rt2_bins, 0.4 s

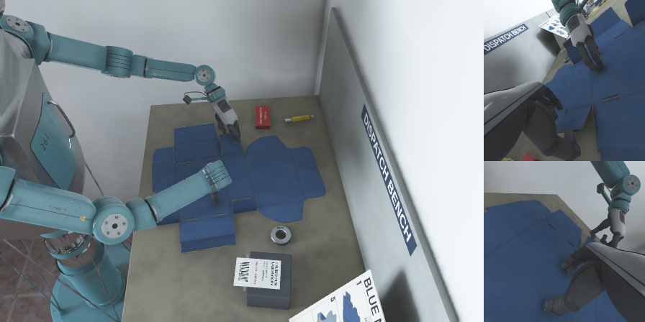R 517 -25 17, 1 0 -100, 9 100 1, 65, tips 16 6 125, 21 86 126, 4 86 125. L 591 165 40, 8 -12 -99, -50 85 -15, 27, tips 15 -17 107, 16 -75 108, 6 -43 74. Base. Camera 514 -794 1046, 8 64 -76, 99 -16 -3

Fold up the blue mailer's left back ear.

0 128 128 128 128 128 128 130 129 135 128 128 124 128 128 125 127 128 97 147 127 127 128 191 129 128 127 128 128 128 128 128 128 128 128 128
